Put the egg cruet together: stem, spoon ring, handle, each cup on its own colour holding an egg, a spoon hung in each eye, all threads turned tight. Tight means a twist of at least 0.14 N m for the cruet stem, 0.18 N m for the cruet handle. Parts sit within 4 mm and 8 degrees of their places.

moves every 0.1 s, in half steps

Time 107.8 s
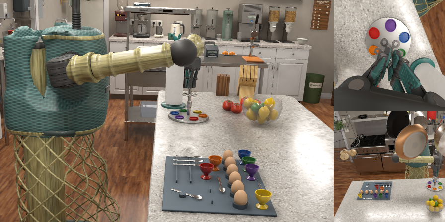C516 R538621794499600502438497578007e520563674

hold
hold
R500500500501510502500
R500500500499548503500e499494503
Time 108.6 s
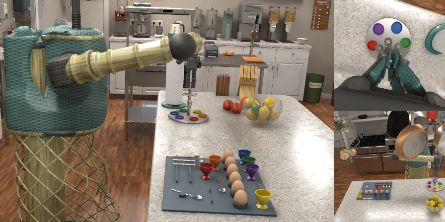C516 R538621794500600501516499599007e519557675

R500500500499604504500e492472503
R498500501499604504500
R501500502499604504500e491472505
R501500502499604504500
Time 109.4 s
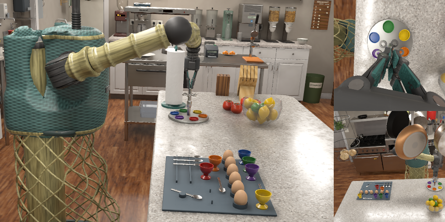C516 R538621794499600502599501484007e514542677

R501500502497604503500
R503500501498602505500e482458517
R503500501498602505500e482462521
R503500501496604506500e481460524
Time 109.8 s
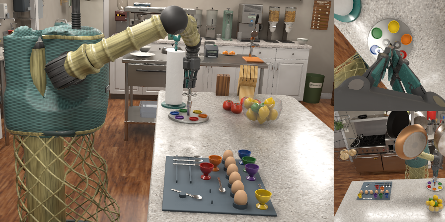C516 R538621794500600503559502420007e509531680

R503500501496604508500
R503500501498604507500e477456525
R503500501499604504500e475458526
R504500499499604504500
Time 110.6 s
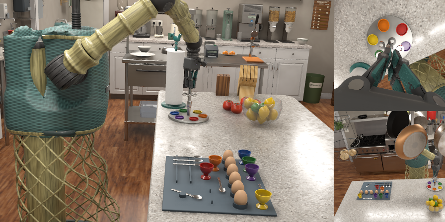C516 R538621794498600502420500440007e496510694

R503500497496594501500e462458543
R503500497498558501500
R503500497498522501500
hold
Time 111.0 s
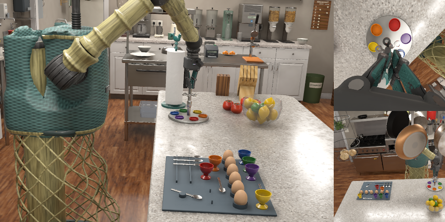C516 R538621794498600503404499471007e491505700

hold
R503500497497500499528
hold
hold
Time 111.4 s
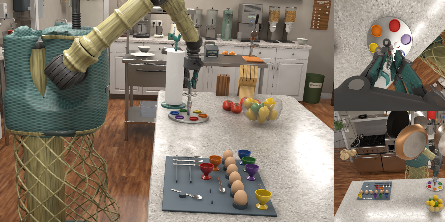C516 R538621794499600503404500471030e491504700

R500502500498500501500
hold
hold
hold
R500498500
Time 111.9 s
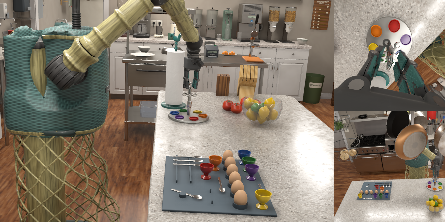C516 R538622794499600502404499471035e491504700

hold
hold
hold
hold
R501484497
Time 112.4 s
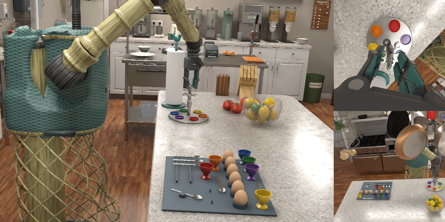C516 R538621794498600502404499471035e491504701

R502470489
R508474461500502500500e493490462
R516492431500504500500e498494444
R527504406500506500500e498496431
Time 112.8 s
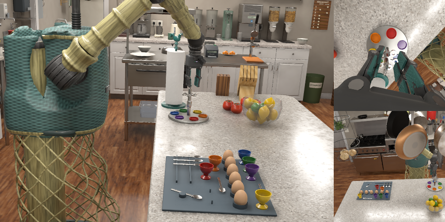C516 R541617784499600502404499473035e489502693

R529510395498506501505e497498425
R529512393498504501500e497502423
R529514393500504500500e496502425
R529514393500506500500e494504426
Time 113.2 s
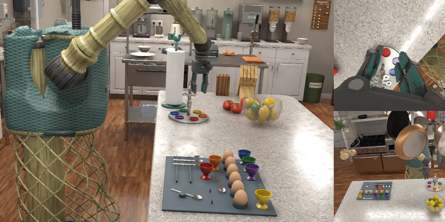C516 R547620760499600502403499477040e488502676

R531514392498506501503e492506429
R528514391498506501500e491508429
R529514393e489510432
R529512395497504499500e488512434
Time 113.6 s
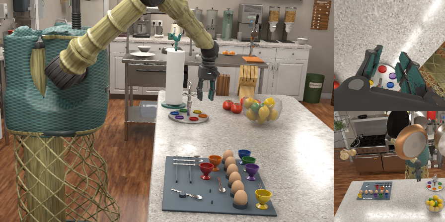C516 R554623736499600502402499480043e486504660

R529514395497506499504e488514434
R531514392498506501500e486514435
R531512392500506500500e487514437
R531512392499506498500e485516438
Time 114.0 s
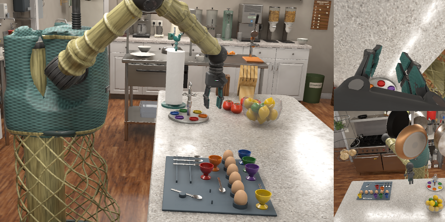C516 R561626713499600502401499485047e484508645

R529512393497506499503e486518441
R528514395e486522446
R529514395498504501500e486522446
R531514392498506501500e486524448
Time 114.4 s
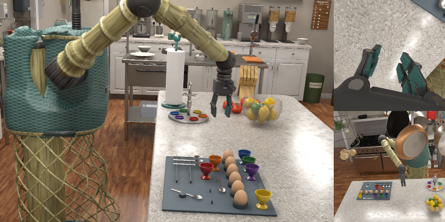C516 R567629689499600501401499488050e481513632

R529514393499506498504e487524450
R529514393499506498500e486524452
R529512395497506499500e489526455
R531512392497506499500e490530457
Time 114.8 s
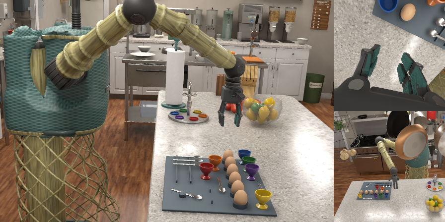C516 R574632666499600501400500493054e478518621

R531514392498504501503e491530461
R531514392500504500500e493532462
R531512394499506498500e494532464
R529514395497506499500e495532468
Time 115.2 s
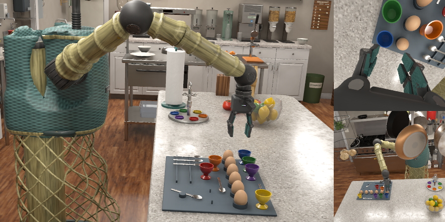C516 R580635642499600501400500497057e476526612

R529514395497506499500e498534471
R528514402e500532477
R525518411497504499504e502532480
R517524444
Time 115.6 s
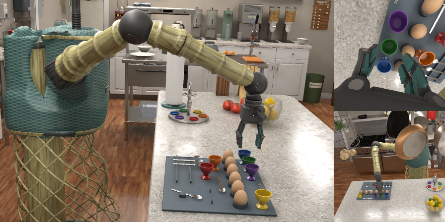C516 R586639621500600501400500500061e476533607

R508530474
R502520495
hold
hold
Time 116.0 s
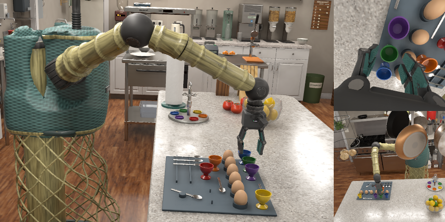C516 R586642619500600500400500500061e478536606

R499498503
hold
hold
hold
R499498504
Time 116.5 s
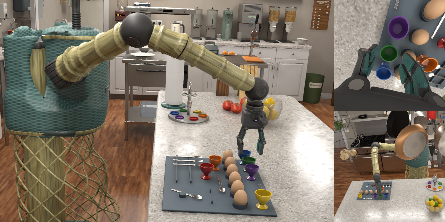C516 R586642620500600500400500500061e478536606

hold
hold
hold
R499524503
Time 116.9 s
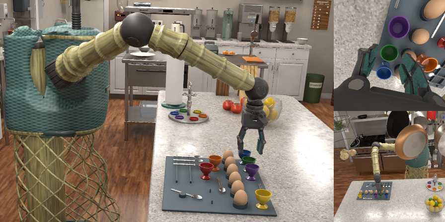C516 R586643620500600500400500500061e478536606

R501546502500502500500
R500552500e511526496
R502538499
R498522501
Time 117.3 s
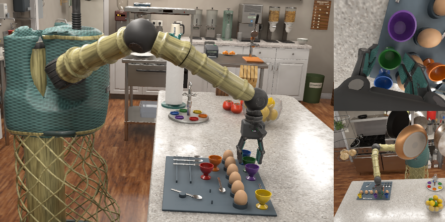C516 R587653620500600500400500501061e480541606

hold
hold
R501498502500500500482
hold
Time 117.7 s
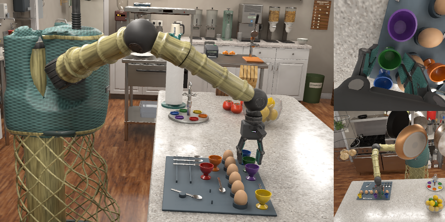C516 R587653620500600500400500501053e481541606

hold
hold
hold
R498498501500500500491
hold
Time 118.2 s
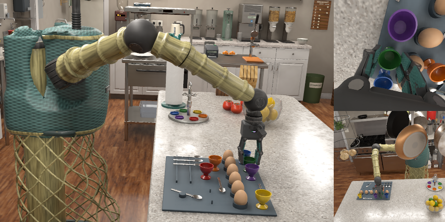C516 R587653620500600500400500501048e481541606

hold
hold
R501480504
R500456506
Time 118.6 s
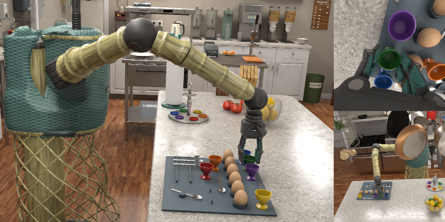C516 R587650620500600500400500501048e480540606

R495428523500498500500e482464504
R492412543500496500500e477454508
R486422570500494500500e483450518
R483444592500492500500e495456527
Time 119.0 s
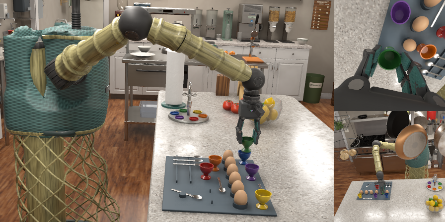C516 R584634631501600500400501497048e476531608

R481466604501492502500e503462533
R481474610501492502500e506466536
R479478611500490500500e509468537
R479478611500490500500e509470539
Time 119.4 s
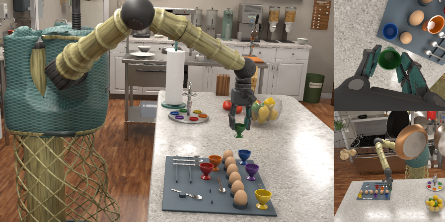C516 R580629655501600499400500490048e477522616

R479478611501490502500e512472540
R479478613503490501500e513474544
R478480609502492499500e513474544
R478480609500492500500e514476546
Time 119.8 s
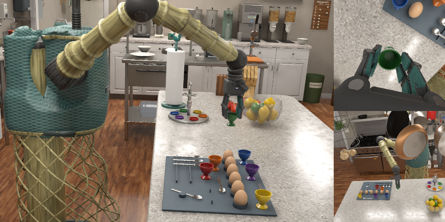C516 R575624679500600500401500484048e479516626

R480478608500490500500e515478550
R481478610503490501500e516478552
R479480611503490501500e514480554
R479478611500490500500e515480556
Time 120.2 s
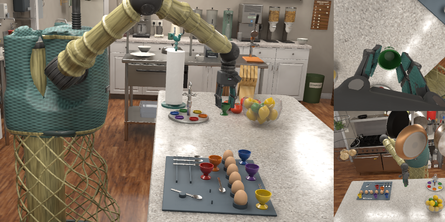C516 R571620703500600500403500476048e483511638

R480480608500492500500e516484558
R481478610502492499500e516484560
R478480609502490499500e514486561
R477480607500490500500e515488562
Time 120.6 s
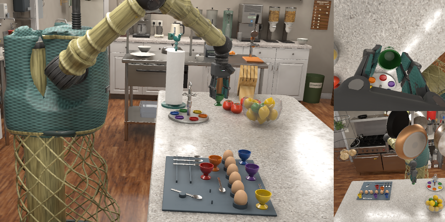C516 R566615727500600500405500469048e486507651

R478480609501492502500e516490564
R481478610503492501500e514492567
R481478610502490499500e513492568
R478478609500490500500e511494570
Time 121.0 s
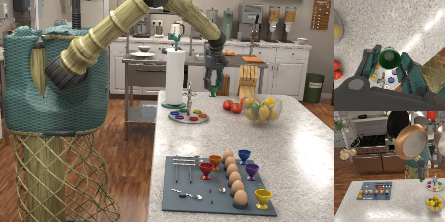C516 R562611750500600500407500463048e489505666

R479480606500490500500e511496570
R480480608502490499500e510500573
R479480611502492499500e508500573
R474478608500492500500e506500572
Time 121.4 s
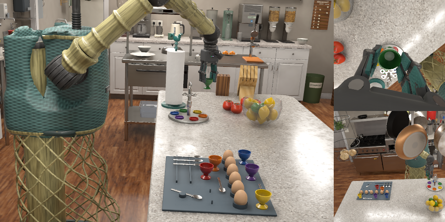C516 R557607774500600500410500457048e491504682

R466478605500490500500e501498571
R457480603502490499500e494496568
R447480598502492499500e489492561
R438480591500492500500e486488558
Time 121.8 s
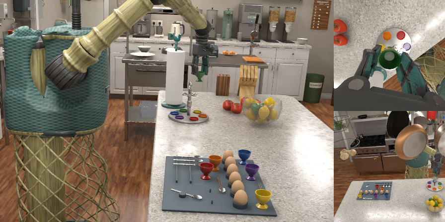C516 R547602796500600500413500451048e490503697

R428492586500490500500e483490556
R428512580500492500500e487496553
R443546562503494501500
R464578542503496501500
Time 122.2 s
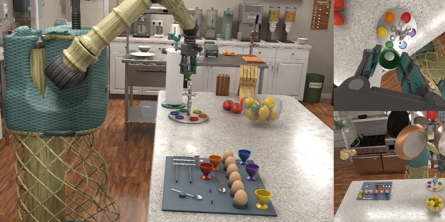C516 R533608811500600500416500446048e487503710

R481604519e523534536
R493610504e528540526
R497612499e530544526
R499606498e527544529
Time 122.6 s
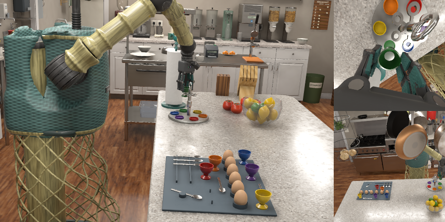C516 R532632813499600500416500446048e493511717

R500582500e520534523
R500554500e512522517
R499524498e505510509
hold
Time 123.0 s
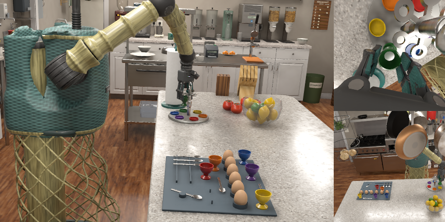C516 R532642813500600500416500446048e496517721

hold
R500500500
hold
hold
R499498498
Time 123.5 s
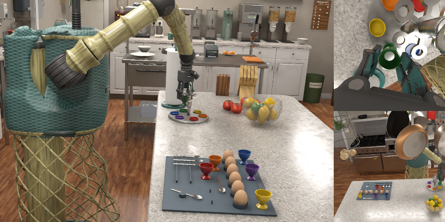C516 R532642813500600500416500446048e496517721

hold
R499500498
hold
hold
hold
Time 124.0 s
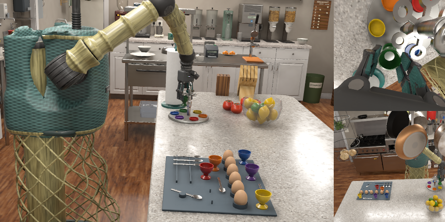C516 R532642813500600500416500446048e496516721

R498514501
R494530502e508516510
R497538503e520528502
R499534503e526536491
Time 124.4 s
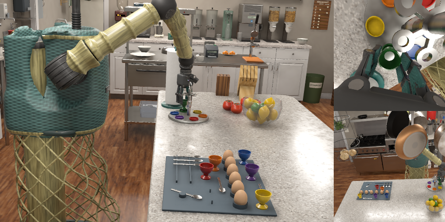C516 R532648813500600500416500446048e498520722

R500524500e521526493
R499514498e508512499
Re503504501
hold
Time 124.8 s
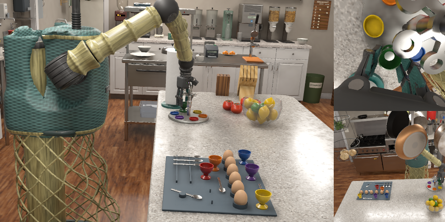C516 R531651813500600500416500446048e501523721

hold
hold
R500500500500498500510
R498500501500498500509
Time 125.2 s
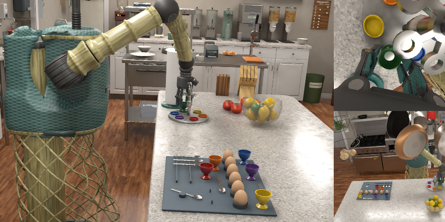C516 R532651813500600500416500445058e501524720

hold
R500500500
hold
hold
R500480500
